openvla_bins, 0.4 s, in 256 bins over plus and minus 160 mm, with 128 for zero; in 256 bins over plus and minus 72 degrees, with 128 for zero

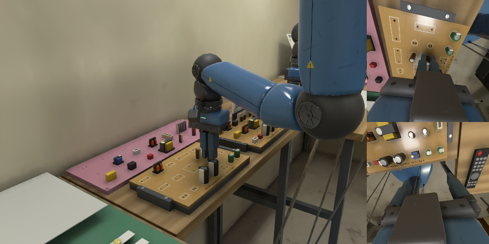R 375 -60 988, 4 94 34, 61 -28 74, 94. L 70 84 796, 4 94 33, 79 17 -59, 11. Camera 382, -4 -94 -34

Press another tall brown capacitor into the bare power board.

128 128 128 128 128 128 255 129 129 126 128 128 128 16
